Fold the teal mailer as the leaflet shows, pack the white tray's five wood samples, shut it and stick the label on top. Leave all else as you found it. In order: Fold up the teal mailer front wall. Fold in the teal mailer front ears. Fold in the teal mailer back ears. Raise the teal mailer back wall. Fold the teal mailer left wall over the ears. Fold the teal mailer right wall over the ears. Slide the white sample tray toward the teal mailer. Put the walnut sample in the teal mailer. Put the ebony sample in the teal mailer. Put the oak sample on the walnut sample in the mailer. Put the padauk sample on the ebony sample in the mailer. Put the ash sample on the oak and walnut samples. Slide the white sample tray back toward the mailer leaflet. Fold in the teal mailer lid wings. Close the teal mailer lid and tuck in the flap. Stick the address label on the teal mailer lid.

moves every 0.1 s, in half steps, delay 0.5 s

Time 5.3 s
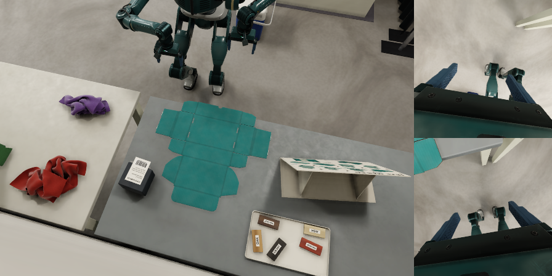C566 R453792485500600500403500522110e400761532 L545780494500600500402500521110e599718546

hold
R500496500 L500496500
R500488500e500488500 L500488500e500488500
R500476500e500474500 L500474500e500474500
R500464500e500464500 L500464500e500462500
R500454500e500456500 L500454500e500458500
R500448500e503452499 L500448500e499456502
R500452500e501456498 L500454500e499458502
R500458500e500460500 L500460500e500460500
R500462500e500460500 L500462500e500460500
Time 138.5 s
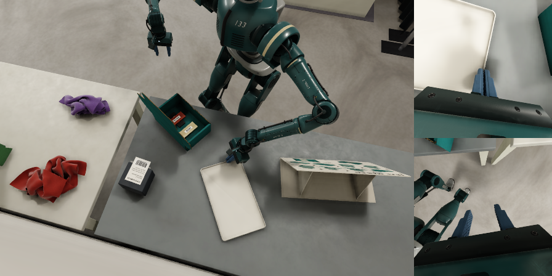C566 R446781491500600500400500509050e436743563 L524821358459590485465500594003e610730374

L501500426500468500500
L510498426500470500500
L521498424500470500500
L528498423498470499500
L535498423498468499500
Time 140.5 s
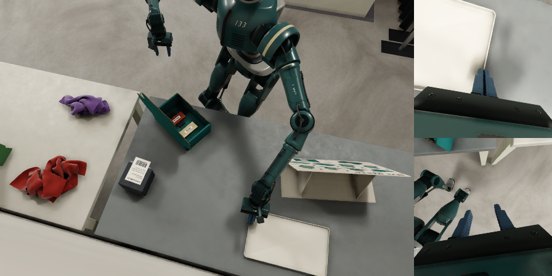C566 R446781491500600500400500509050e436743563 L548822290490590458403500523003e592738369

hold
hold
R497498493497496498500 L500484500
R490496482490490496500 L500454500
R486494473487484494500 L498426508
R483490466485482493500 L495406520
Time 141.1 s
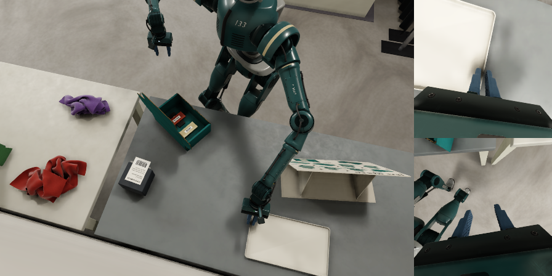C566 R446781491500600500400500509050e436743563 L548822290490590458403500523017e592739369

R480488460485482493500 L489408545
R476488455485482493500 L481426573
R475488452485482493500 L474444592505506499534
R475486449485482493500 L473458601513516494500
R476486448485482493500 L473464605522530487500
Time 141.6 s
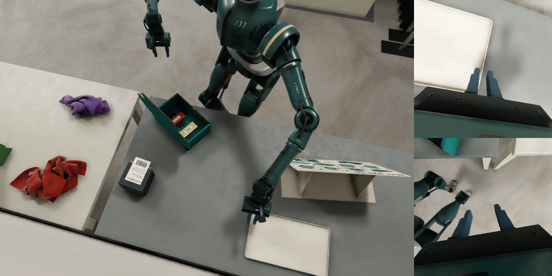C566 R444780486504600493400504500050e436743562 L548810291490590457403500523017e599732370

R475486449485482493500 L472466607533546480500e499484497
R473486448486482496500 L469464608542558477500e477488488
R473488448486482496500 L468464609545562476500e464494483
R475488449485482493500 L468464609537566478500e467494485
R475486449485482493500 L468462609522572487500
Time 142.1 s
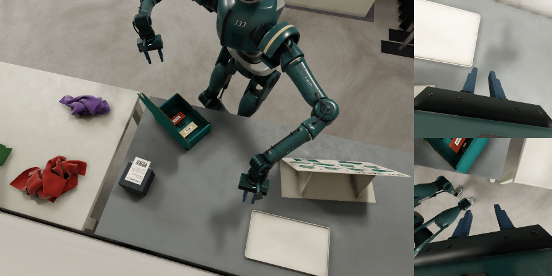C566 R437777473513597481402509482050e434746554 L542792313490592463405502531035e611725374

R475486449485482493500 L459460602510578495500
R475486449485484493500 L441456588505580499500
R473488448484484495500 L422454570505580499500
R474492447484482495500 L410450548505578499500
R476496448485482493500 L404452535505576499500
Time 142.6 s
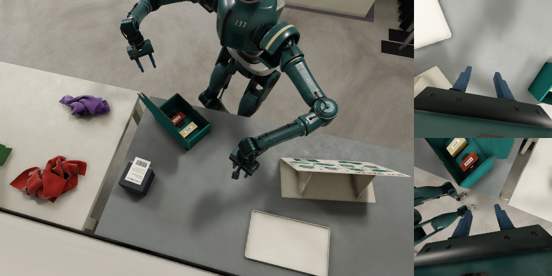C566 R430773460523593471408511463050e432748543 L534782342499600498436501577051e605722371

R477498449485482493500 L400450530504576500500e394482485
R480500455487484494500 L399458523504576500500e393482495
R485504460486484496500 L397468512502576501500e387480504
R486506466486484496500 L403484502502568501500
R487504468490488496500 L418496492502550501500
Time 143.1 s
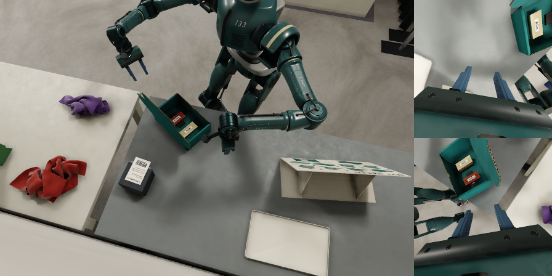C566 R423770445534587464416511446050e431748529 L515769361502600503505497600051e586721366

R492502479495494497500 L448504489501528503500
L478504494499510502500
hold
hold
hold
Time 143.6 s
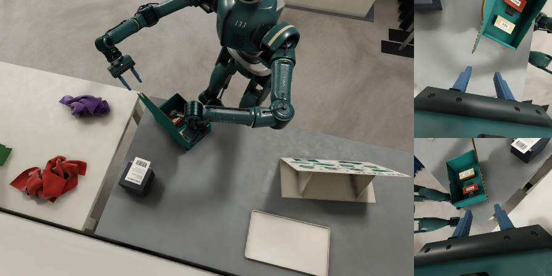C566 R418771434545580460426508433050e432746517 L488760365505600505566493574051e558717368

hold
hold
L501500498
hold
hold
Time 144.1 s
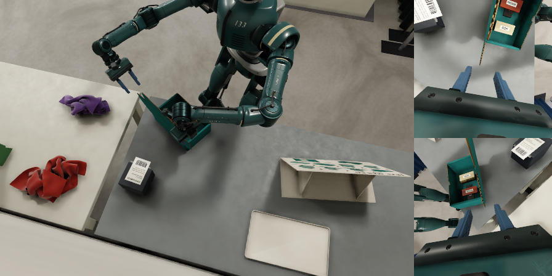C566 R417771432547579459428507431050e432746515 L484761364505600505572493569051e555717368

hold
R507522493500498500500 L499544495
R514544485500494500500 L497584489
R520550479 L499584490
R521540480 L501558498
R517528487 L503536502
R511518493500500500460 L502522501500498500460
R505508496500500500460 L500510500500498500460
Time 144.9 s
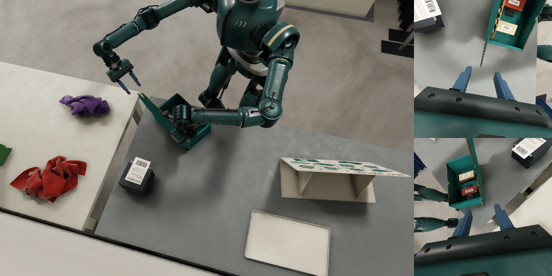C566 R419776431547578460429507430050e433748514 L483770363505600505572493569051e556721368

R501502498500500500460 L499502502500500500460
R500500500500500500460 L499500502500502500460
hold
hold
hold
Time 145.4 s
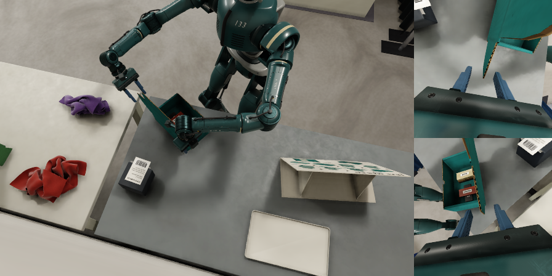C566 R423783427548579461430507429040e435751512 L484780362505600505571493570041e556726368

hold
R502500501500506500500 L502498501500494500500
R509500508502528501500e497514547 L508498510498472499500
R521498515502552504500 L515498521498448499500
R532498520504572505500 L518496532498428496500e522494495
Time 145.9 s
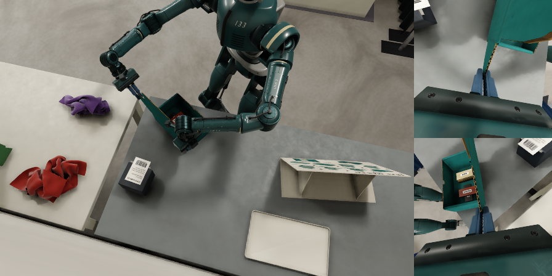C566 R423783427548579461430507429002e435751512 L484780363506600505572493569003e556726368

R539498517505580503500e515536575 L515496537498416496500
R547498508505588503500e537560535 L509498543499408495500
R548498501507594504500e549570493 L505498545499404495500
R546500493507598504500e545558457 L495498546497400493500
R544500485507600504500e540542423 L487498544497398493500
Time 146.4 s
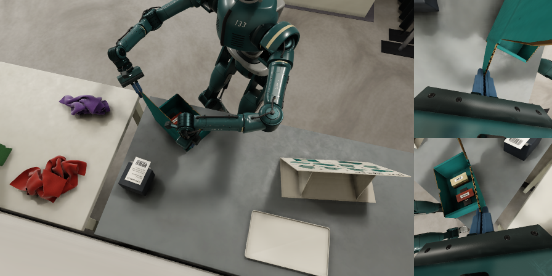C566 R427783430529580448409506459002e435756527 L487779367505600504544494589002e560725367

R539502479505596503500 L480500540499402495500
R532504475505590503500 L477502533498410496500
R525512490491560511500 L492510528490438508500
R522520511476526523500e533538523 L513520524479472522500
R519528526470508531500 L529528525471492532500
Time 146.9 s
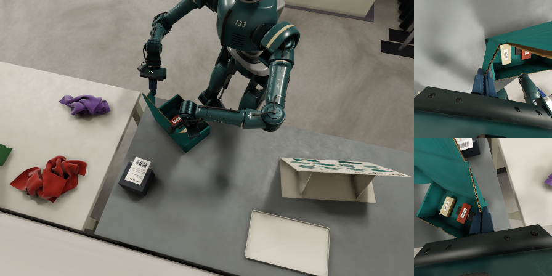C566 R439782430476583449411502545002e446771524 L486779379505600504458499591003e559725368

R517532527466504533500 L531532526469496532500
R516538524463504534500 L530538523466498536500
R515538521462504535500 L527542521466498536500
R513534517468502530500 L521536515471498532500
R507528511476500523500 L515528509479498522500
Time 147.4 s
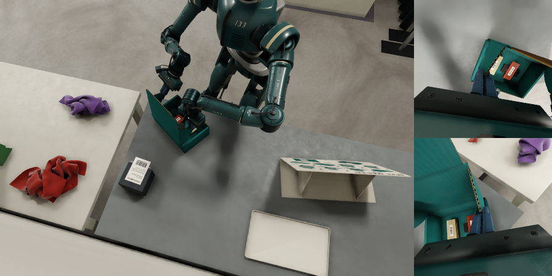C566 R447785429444569454438501578002e455779517 L486782388489599489423499564004e563727367

R503518507485502512500 L510516504488498512500
L504508500497498505500
hold
hold
L500502496501498498520
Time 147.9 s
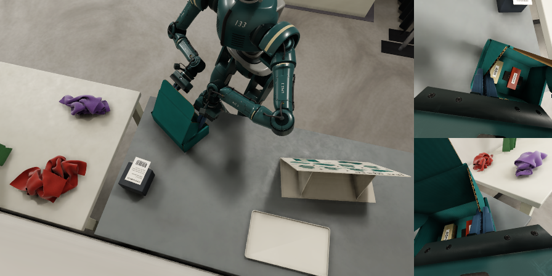C566 R452793433428534439437505577002e462785535 L492791393461584463424494565004e572735367

hold
L502500497500500500500
hold
hold
L509488505498506496500
